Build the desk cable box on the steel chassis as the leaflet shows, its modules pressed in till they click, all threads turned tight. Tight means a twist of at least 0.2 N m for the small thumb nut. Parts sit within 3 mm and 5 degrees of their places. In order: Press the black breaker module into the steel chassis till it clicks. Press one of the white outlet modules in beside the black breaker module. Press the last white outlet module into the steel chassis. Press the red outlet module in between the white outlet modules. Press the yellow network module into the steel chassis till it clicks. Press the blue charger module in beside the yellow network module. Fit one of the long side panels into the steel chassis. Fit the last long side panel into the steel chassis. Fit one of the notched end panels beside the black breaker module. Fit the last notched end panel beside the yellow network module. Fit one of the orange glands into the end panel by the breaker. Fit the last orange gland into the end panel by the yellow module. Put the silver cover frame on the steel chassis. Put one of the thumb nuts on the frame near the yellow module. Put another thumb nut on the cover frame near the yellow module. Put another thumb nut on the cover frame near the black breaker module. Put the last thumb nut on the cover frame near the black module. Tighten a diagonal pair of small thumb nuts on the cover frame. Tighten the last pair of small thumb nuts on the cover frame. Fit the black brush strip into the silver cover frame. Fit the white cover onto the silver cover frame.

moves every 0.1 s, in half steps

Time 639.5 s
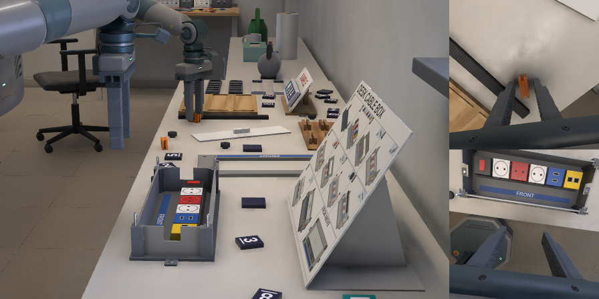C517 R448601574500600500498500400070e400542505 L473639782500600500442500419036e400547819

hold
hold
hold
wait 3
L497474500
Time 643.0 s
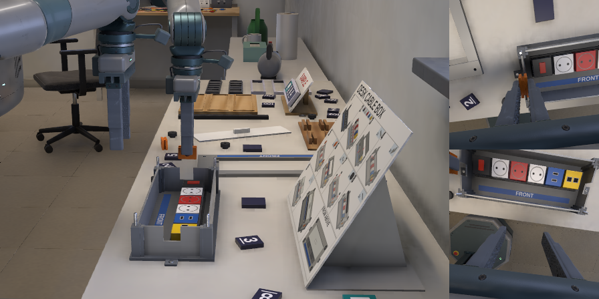C517 R448601574500600500498500400070e400541505 L477619618499600501498501400015e459531699

L502530494
hold
hold
L497500500
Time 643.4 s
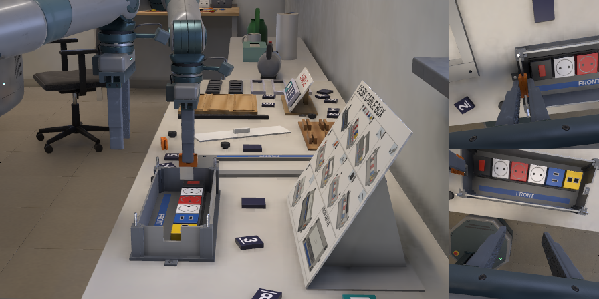C517 R448601574500600500498500400070e400541505 L478622617500600500499500400015e460534698

hold
hold
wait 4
L498498506
hold
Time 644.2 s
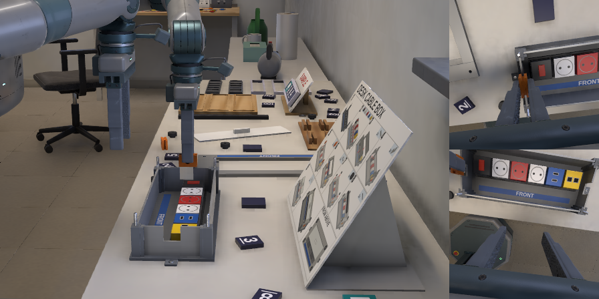C517 R448601574500600500498500400070e400541505 L478622617500600500499500400015e460534698

hold
hold
hold
L494502501
L490508500
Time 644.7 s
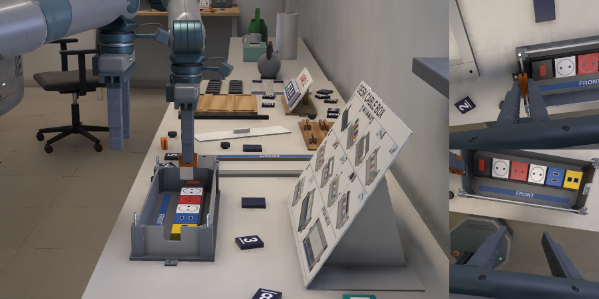C517 R448601574500600500498500400070e400541505 L477623618500600500499500400015e460534698

L489514502
L492516501
L496512502
hold
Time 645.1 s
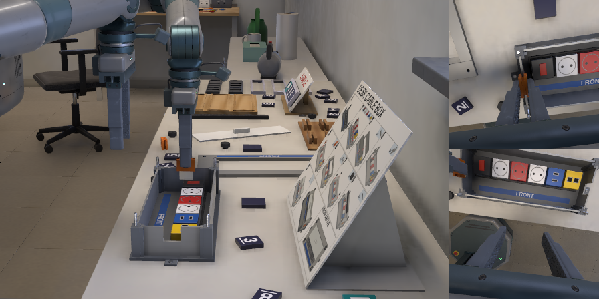C517 R448601574500600500498500400070e400541505 L476625617500600500499500400015e460535698

hold
hold
hold
L499514502
L499528502
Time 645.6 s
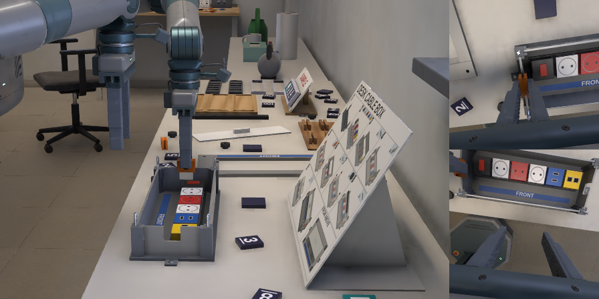C517 R448601574500600500498500400070e400541505 L476626617500600500499500400015e460535698

L499534502
L496530502
L496518502
hold
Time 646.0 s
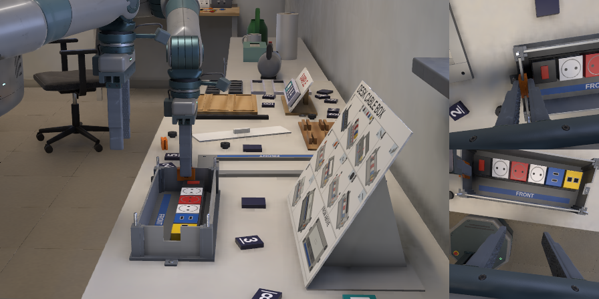C517 R448601574500600500498500400070e400541505 L476631617500600500499500400015e460538697

hold
L498504503500502500500
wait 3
L498502503
L499500502500500500511
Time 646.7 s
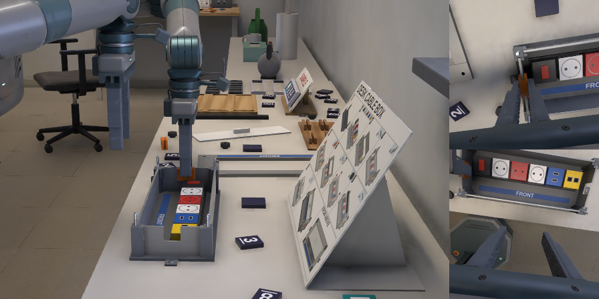C517 R448601574500600500498500400070e400542505 L476631617500600500498500400015e460538698

L499498502
hold
hold
hold
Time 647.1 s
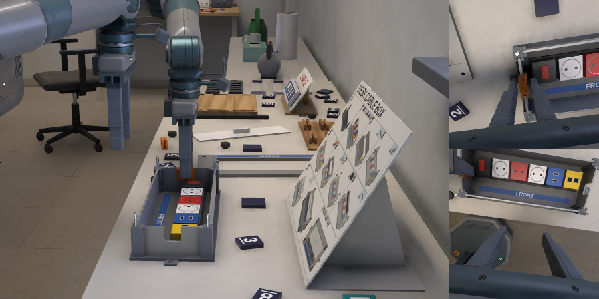C517 R448601574500600500498500400070e400542505 L476631617500600500498500400026e460538698

hold
hold
L498450503e494466498
L497404508e491440506
L490372537
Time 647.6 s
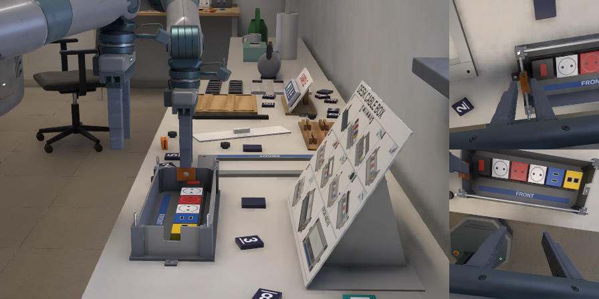C517 R448601574500600500498500400070e400541505 L477622618500600500498500400026e460534698

R497498510501496498466 L481376575
R500508544500480500500 L471408620
R505516590500460500500 L466442650500500500540
R507526631500442500500 L462470670500500503540
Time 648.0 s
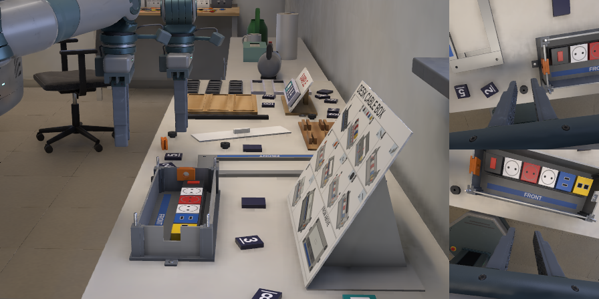C517 R448602581500600500510500401036e405541507 L473608635501600500498500400043e459522714

R508532658500430500500e637494593 L461482679500500503540
R507536669500424500500e645494611 L461486681500500503511
R505538676500422500500e646500626 L459486682502500501500
R505536676501420498500e638506638 L459486682
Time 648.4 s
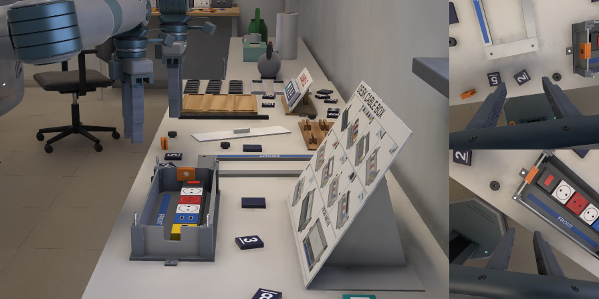C517 R450608608500600499549499413036e427540523 L467606663501600499498499400070e456518742

R507536677503420500500e628512651 L459486682
R507536677503420500500 L459488682
R509536676503422500500 L459488682e416506669
R507538677501422498500 L459488682e404514665
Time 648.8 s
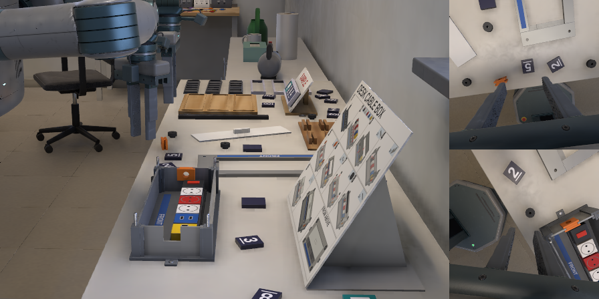C517 R451613632499600499578500438036e447542548 L462604688501600499498499400070e445517770

R508536675501422498500 L459488682e392520661
R505538676501420498500 L458488679e381530656
R509536673503420500500 L458488679e371538646
R508536668503424500500 L458488672e367548634
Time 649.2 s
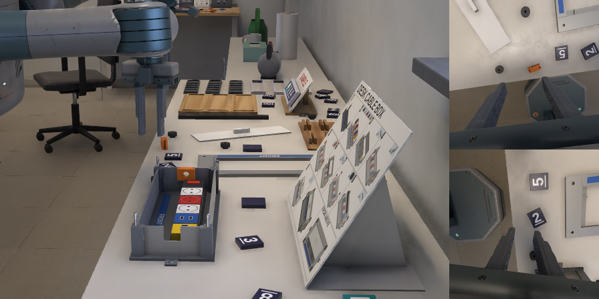C517 R453620663500600499598500482036e459546576 L456602720501600499498499400070e427520795

R509534656503428500500 L461488661e367550617
R507528631501440498500 L467490636e386546591
R504522601501452498500 L473492606
R503512561 L482494566
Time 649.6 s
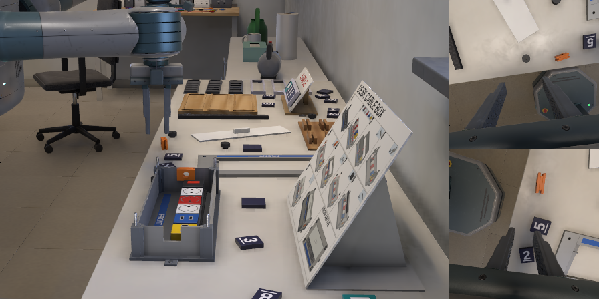C517 R454625684500600499599501515036e462550598 L451600741501600499498499400070e407528812

hold
R501500508503494500500
hold
hold
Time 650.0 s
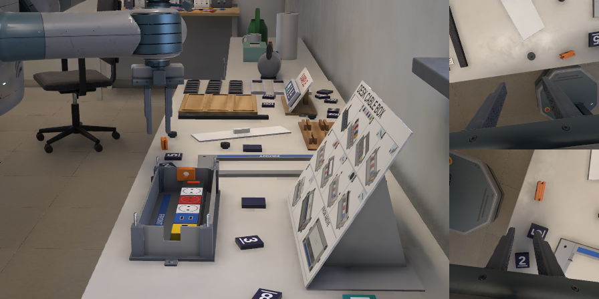C517 R455625686500600500598500519036e462551602 L451600744500600500498500400070e403529814

hold
hold
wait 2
R498498496 L499498494
hold
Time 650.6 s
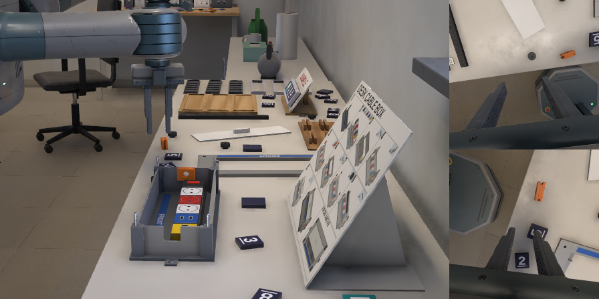C517 R455625686500600500598500519036e462551602 L451600744500600500498500400070e404529814

hold
R500498497
hold
hold
B500504500
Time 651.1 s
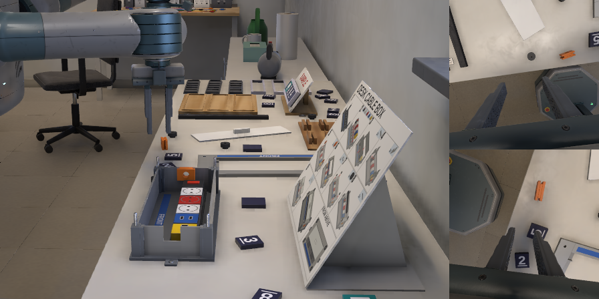C517 R455625686500600500598500519036e462551602 L451600744500600500498500400070e404529814

B501515500
B501530500
B501541500
B501543500
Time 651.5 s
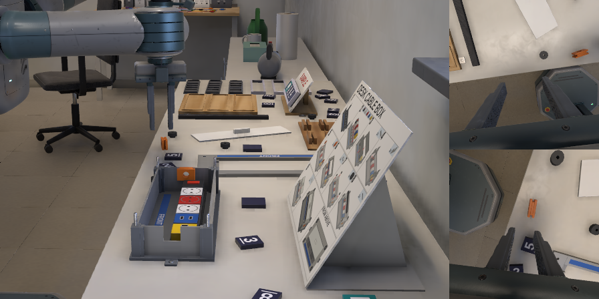C517 R455625699500600500598500519036e463551612 L451600757500600500498500400070e404529825

B501537500
B501522500
hold
L498494486
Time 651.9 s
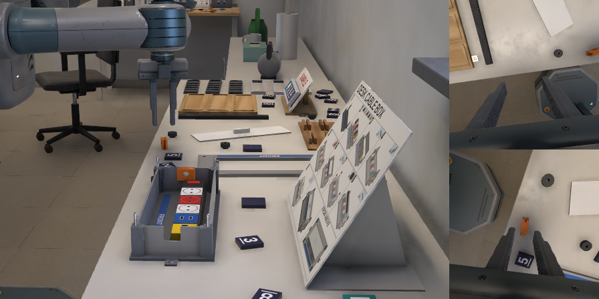C517 R456625707500600500598500519036e463551622 L452600765500600500498500400070e405529835

hold
hold
hold
hold
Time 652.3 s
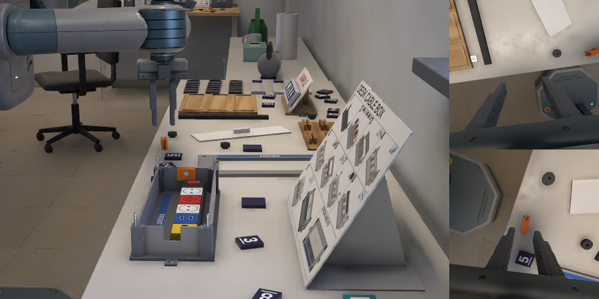C517 R456625707500600500598500519036e463551622 L452601765500600500498500400070e405529835

hold
hold
hold
hold
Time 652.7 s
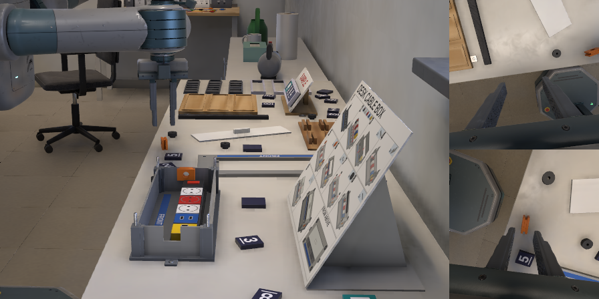C517 R456625707500600500598500519036e463551622 L452600764500600500498500400070e405529835

hold
hold
hold
R498498503
R497498508
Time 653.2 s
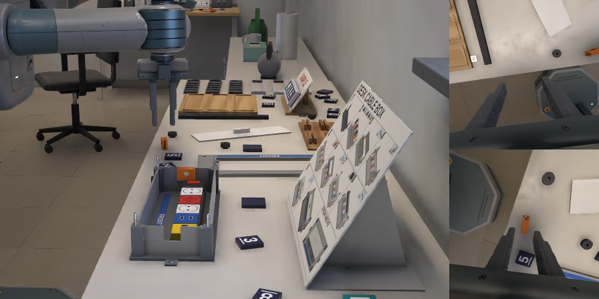C517 R456625707500600500598500519036e463551622 L452600764500600500498500400070e405529835

hold
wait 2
R498498499
hold
hold
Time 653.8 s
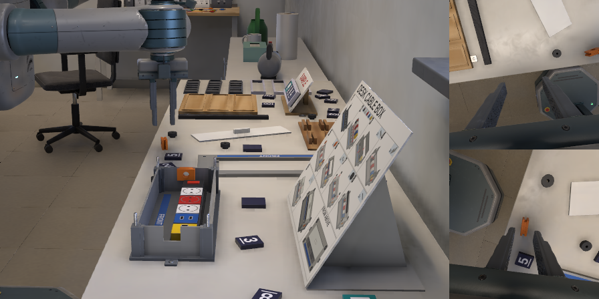C517 R456625708500600500598500519036e463551623 L452600764500600500498500400070e405529835

R498532499500502500500
R498564499
R498582499
R498574499
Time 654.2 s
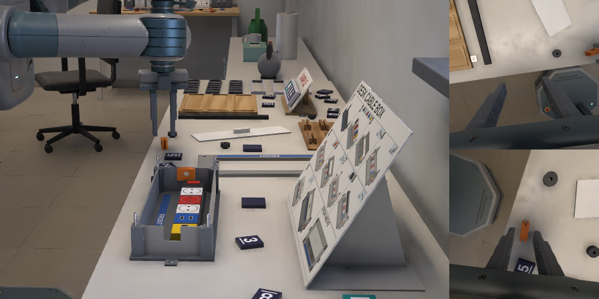C517 R456635708499600500598501518036e463556624 L452600764500600500498500400070e405529835

R498550499
hold
hold
hold
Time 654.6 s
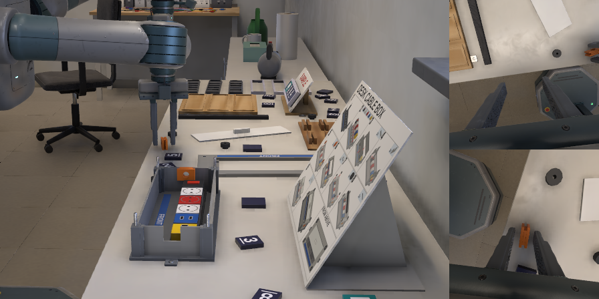C517 R456639708500600500598500518036e463560624 L452600764500600500498500400070e405529835

hold
R498498499501500498464
hold
hold
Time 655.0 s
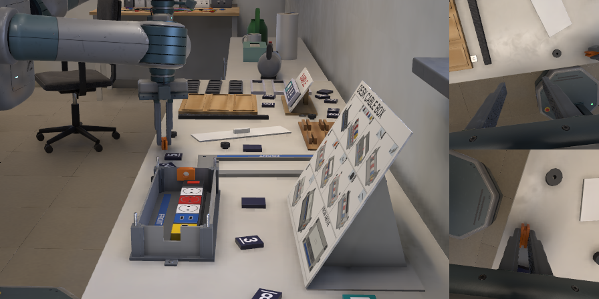C517 R456639708500600500598500518015e463560624 L452600764500600500498500400070e405529835

hold
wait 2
R500474497
R500450493500504500500
R503418465500516500500
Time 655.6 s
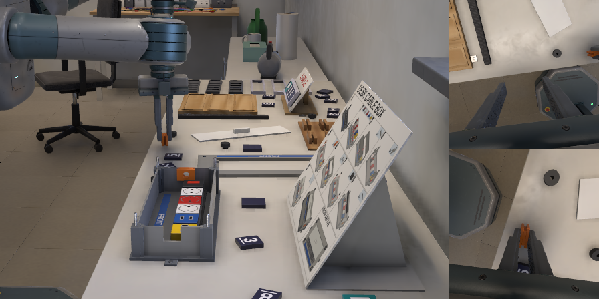C517 R456635708500600501599500517015e463558624 L452600764500600500498500400070e405529835

R504404432499530502500
R511412388500540500500
R513436354499546502500
R516458332499548502500
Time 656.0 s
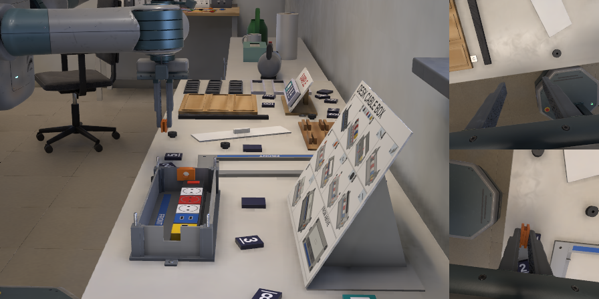C517 R458623691500600501600500496015e462550609 L452600764500600500498500400070e405529835

R515472324499548502500e462480330
R517474321497548500500e450482329
R515476321497548500500e438480333
R515476321497548500500e427488337
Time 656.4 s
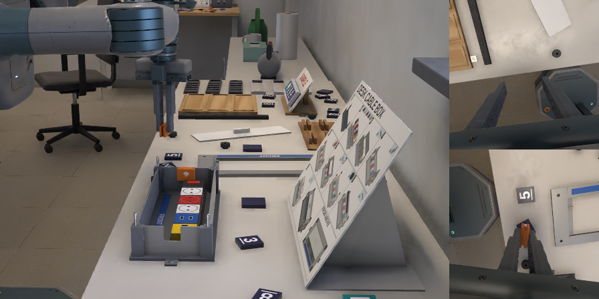C517 R461619663500600500595500470015e455546582 L452600764500600500498500400070e405529835

R517476321500550500500e413488340
R517476321500550500500e404492348
R517478321500550500500e396494357
R516480322499548502500e392498369
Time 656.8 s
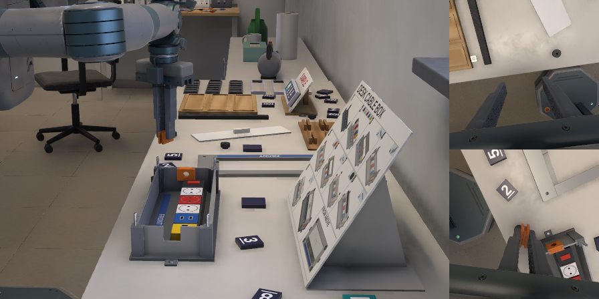C517 R464615635500600501584500445015e440545556 L452600764500600500498500400070e405529835

R516482322497548500500e388504378
R517484321497548500500e387506393
R517488321498548499500e387508404
R517490321498548499500e387508414
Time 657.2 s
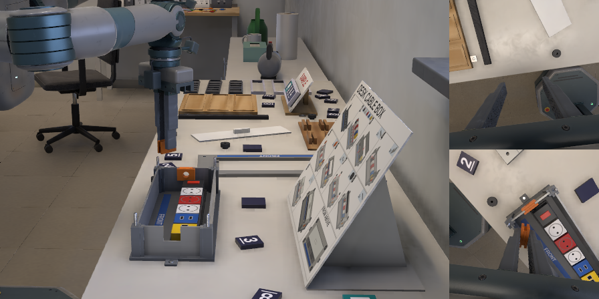C517 R467613607500600501567500425015e422545538 L452600764500600500498500400070e405529835

R517492321498548499500e391512425
R517494321498550499500e398512437
R517494321500550500500e408510449
R517496321498550499500
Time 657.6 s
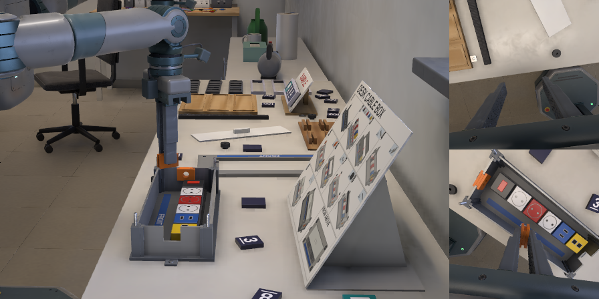C517 R470612579500600501544501410015e405547526 L452600764500600500498500400070e405529835

R519492322498548499500
R519492322497548500500
R518496324497548500500
R515512334498546499500
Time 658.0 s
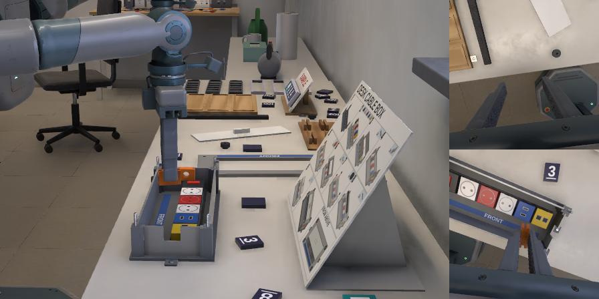C517 R473611550500600501519501402015e394549522 L452600764500600500498500400070e405530835

R514532353498544499500
R508548395498534499500e486510495
R507554439497524500500
R504544473497514498500
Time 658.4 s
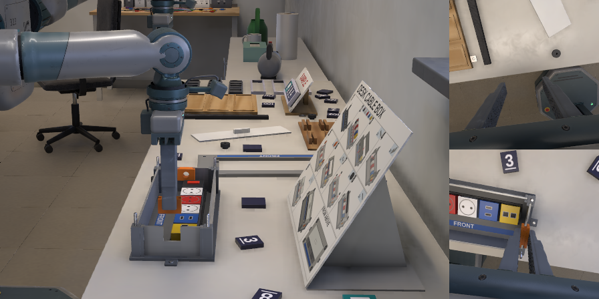C517 R475619534500600501500501400015e390551520 L452600764500600500498500400070e405529835

R501528491498508499500
R500514500
hold
hold
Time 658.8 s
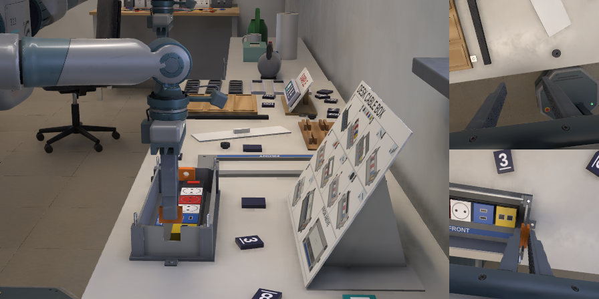C517 R475622533500600500498500400015e390552520 L452600764500600500498500400070e405529835

R499498502
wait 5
R498496503
hold
hold
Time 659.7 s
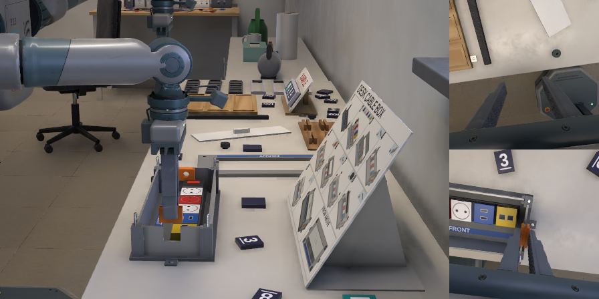C517 R475622533500600500498500400015e390552520 L452600764500600500498500400070e405529835

R498498503
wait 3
R500506500
R500512500498500499500
R500518500
